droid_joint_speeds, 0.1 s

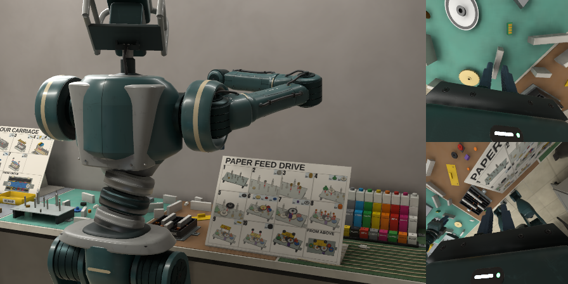R joints 104 41 -91 117 104 -93 -69, 377 -129 1115, -2 0 -100, -56 -83 1, 19. L joints 81 44 -112 87 85 -62 66, 480 256 851, 0 0 -100, 35 -94 0, 20. Torso joints 472. Base. Camera -1216 -680 1408, 93 33 -17, 34 -94 1

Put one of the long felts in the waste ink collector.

[0.00, 0.00, 0.00, 0.00, 0.00, 0.00, 0.00, 0.83, -0.08, -0.05, 0.00, -0.09, -0.02, 0.06, -0.02, 0.82, 0.000, 0.000, 0.000, 0.00]
